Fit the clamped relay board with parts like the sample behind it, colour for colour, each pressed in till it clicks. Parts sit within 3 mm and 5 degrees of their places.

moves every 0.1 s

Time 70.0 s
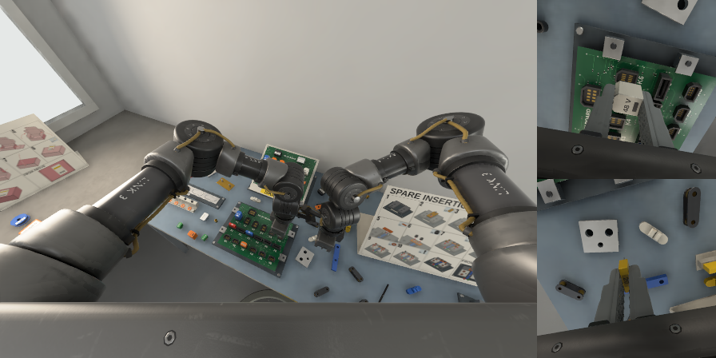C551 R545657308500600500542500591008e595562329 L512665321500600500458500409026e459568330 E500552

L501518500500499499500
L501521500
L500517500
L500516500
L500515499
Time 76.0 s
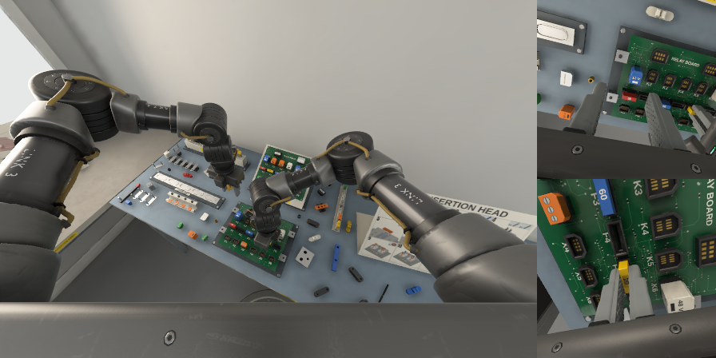C551 R498673313500600500541500591008e549576330 L465639348500600501592500461044e412544332 E500552

hold
hold
R499496500500500500510
hold
hold
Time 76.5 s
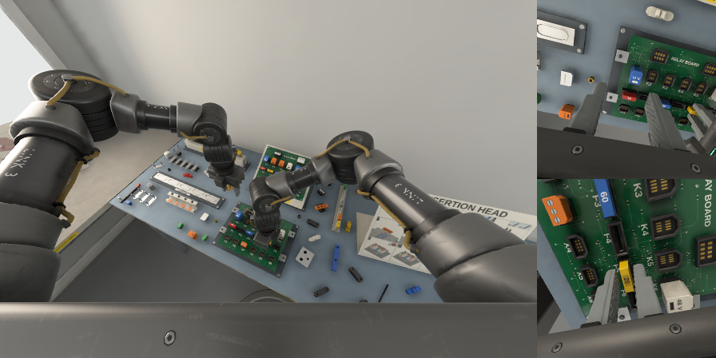C551 R498672313500600500541500591018e549575330 L465639348500600501592500461044e412544332 E500552

hold
R501498500 L503501500
R501494500 L508501501
R503485500 L514501501
R507474500e505479506 L518500500
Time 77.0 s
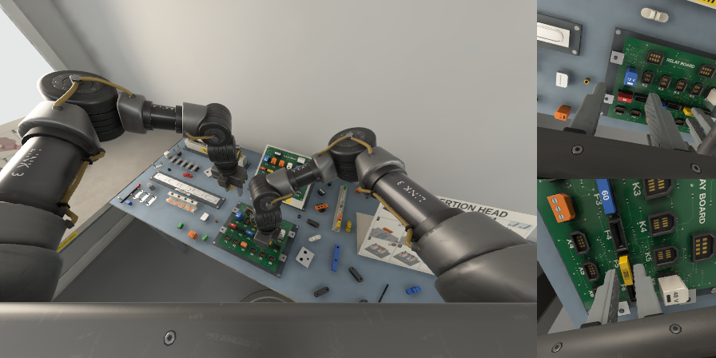C551 R499670313500600500541500591018e550573331 L467639348500600501592500461044e415545333 E500552

R513469499500500500527e511474508 L520500499499500500500
R520470499 L519499499
R524478499 L513499499
R523488500500500500500 L507499500
R516496500
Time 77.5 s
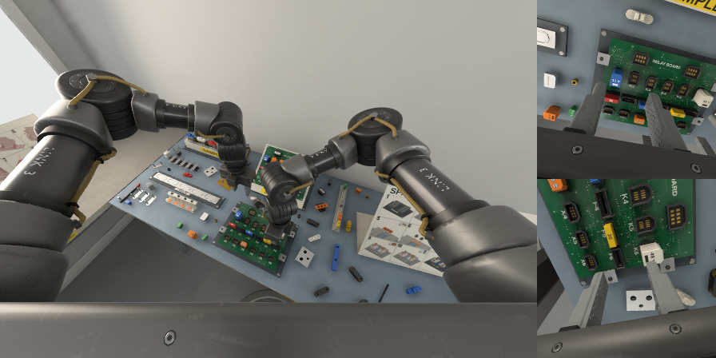C551 R508657313500600500541500591045e558563334 L474638348500600500592500461044e421545334 E500552

R508500500
hold
hold
hold
B500500499
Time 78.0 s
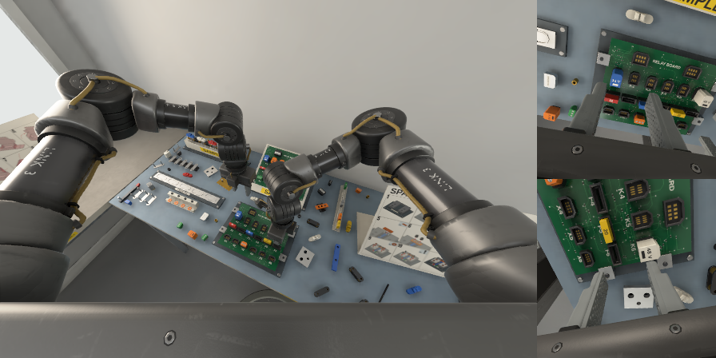C551 R509657313500600500541500591045e560563334 L475638348500600500592500461044e421545334 E500552

B502500493
B505500480
B508500464
R502501501 B511499451
L503501501 B514499441
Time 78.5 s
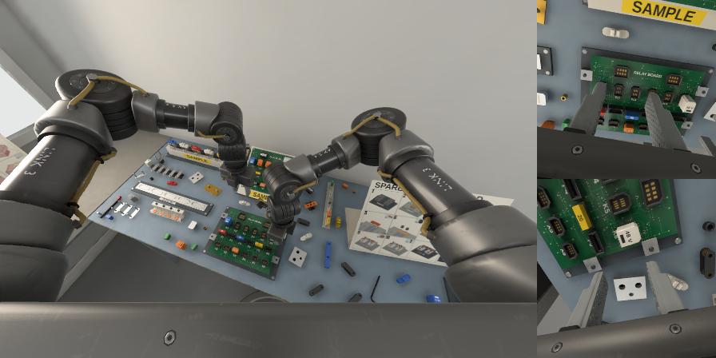C551 R510657313500600500541500591045e561563334 L475638348500600500592500461044e422545334 E500552

R503500500 B516499433
L502500500 B518499427
B518499425
B518499426
B517499429
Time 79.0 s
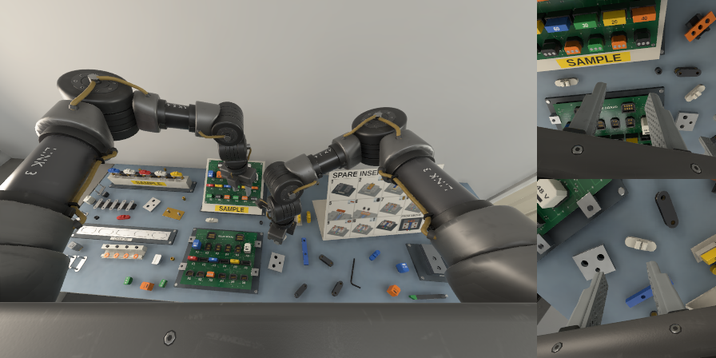C551 R510657313500600500541500591045e557563335 L475638348500600500592500461044e418545331 E500552

B515499436
B512499447
B510499459
B507500474
L497500499 B503500488
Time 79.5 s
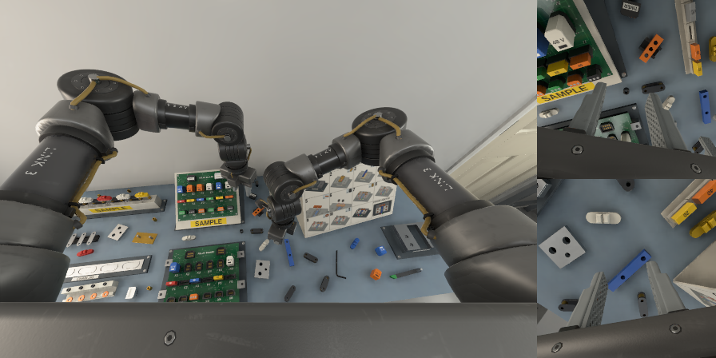C551 R509657313500600500541500591045e560563334 L475638348500600500592500461044e421545334 E500552

R497500500 L496500499
hold
hold
hold
hold
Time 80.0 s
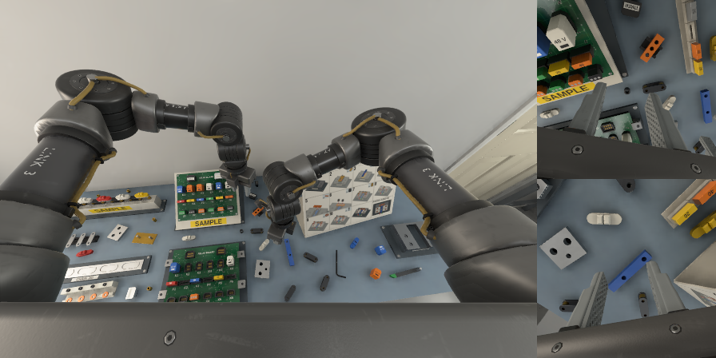C551 R509657313500600500541500591045e560563334 L474638348500600500592500461044e421545334 E500552

R506495500500503500500e501490501 L508504502
R512489499500507500500e508479503 L514510505
R523478499500513500500e519472503 L523521513
R533470499500519500500e532471502 L528530523500499500500
R538465499500522500500e539471500 L525535534
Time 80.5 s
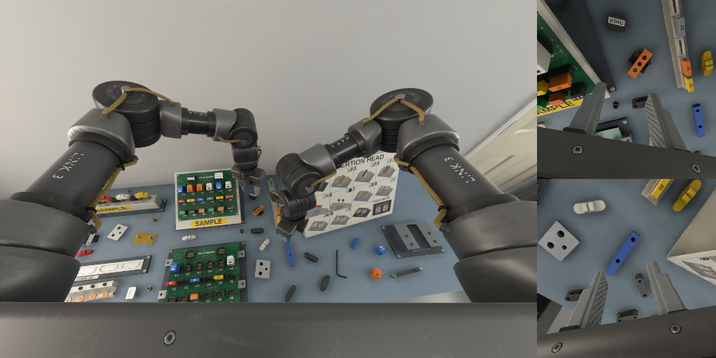C551 R519648313500600500558500581045e567554335 L483647354500600499592500461044e431550335 E500552

R538466499500522500500e541471498 L515535539
R529474499500517500500e533476497 L504527534
R518483499500511500500 L496517524
R507492499 L494508513
R502496500500502499500 L497503505
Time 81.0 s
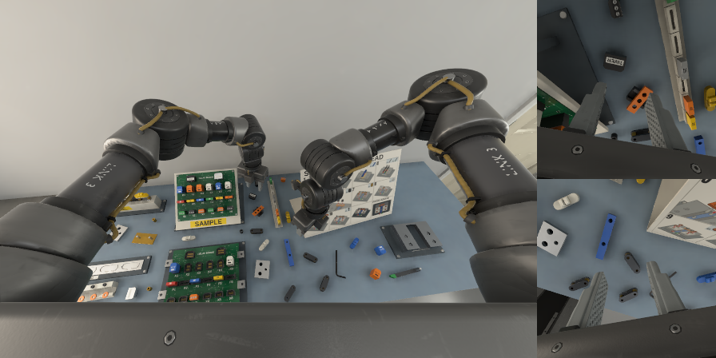C551 R529639313500600500574500567045e580544334 L484657367500600499592500461044e442559335 E500552

L500501501501500500500
hold
hold
L500499500
hold
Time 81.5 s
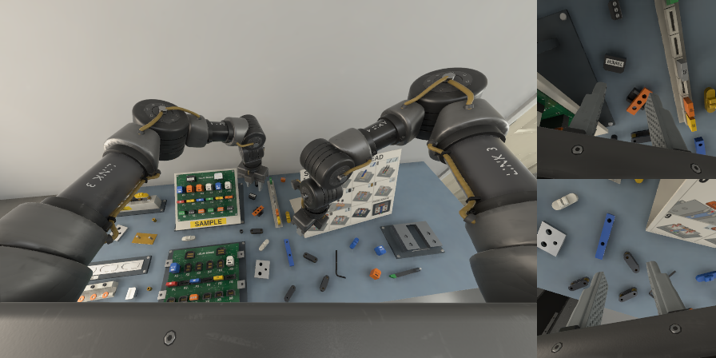C551 R529639313500600500574500567045e580544334 L484657367500600500592500461044e441559334 E500552

R499500499
hold
hold
hold
L500500499500504501492
R500500500 L500502499499509502500
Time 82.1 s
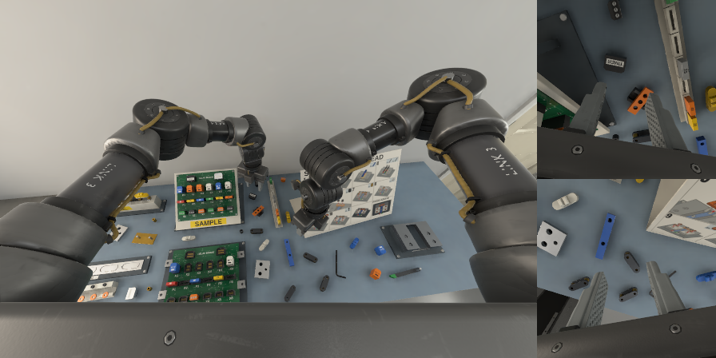C551 R529639313500600500574500567045e579544334 L484657367500600500592500460044e442559334 E500552

L499505500498517503500
L499508501498524505500
L499509500498531507500
L499510500497536508500
L498511501497539508500e527511495
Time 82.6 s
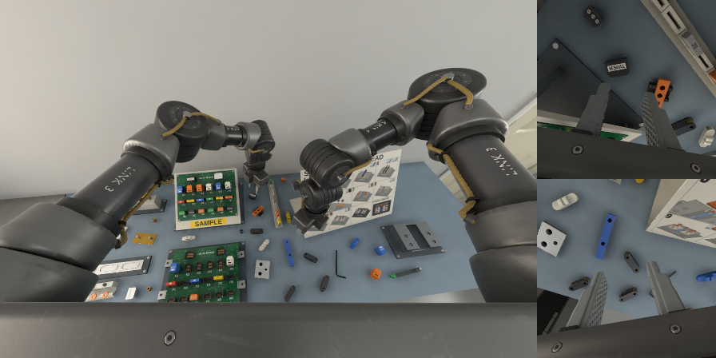C551 R529639313500600500574500567045e579544334 L484662367489599498561506421036e452559333 E500552

L498512501497539508500e522516493
L498512501497539508500e520516493
L498512502497540508500e521514494
L498512502497540509500e517512492
L499511502497539509500e513512492
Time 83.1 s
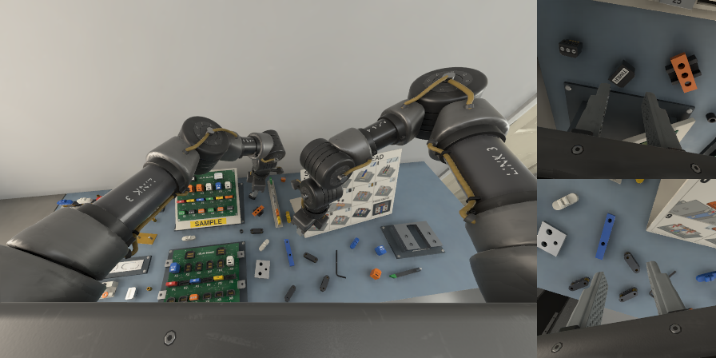C551 R529638313500600500574500567045e580544334 L483667368476597505499505400036e462566330 E500552

L499513502497537508500e509513493
L497515503497533507500e505515494
L496518503498522504500e502519495
L495519503
L494519503
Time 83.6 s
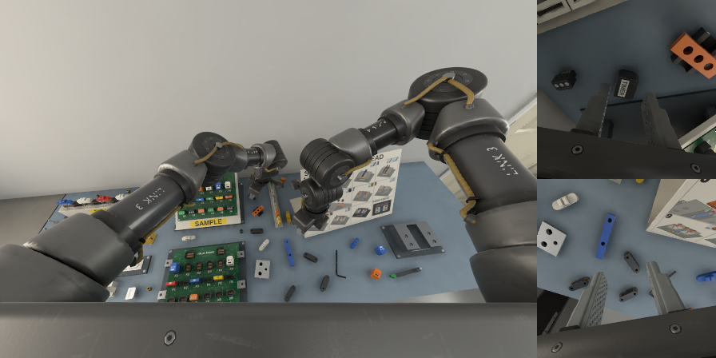C551 R529638313500600500574500567045e580544334 L481675369472595512461500408036e465574327 E500552

L495518502e502520493
L497513502e502517494
L497509500500500500463e501512496
L498504500
hold
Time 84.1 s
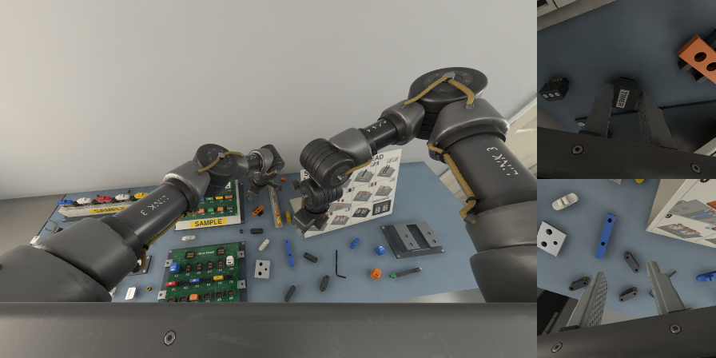C551 R529638313500600500574500567045e580544334 L480680370472595512461500408028e465581324 E500552

hold
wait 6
L500501500
hold
hold
L501495499500500499500
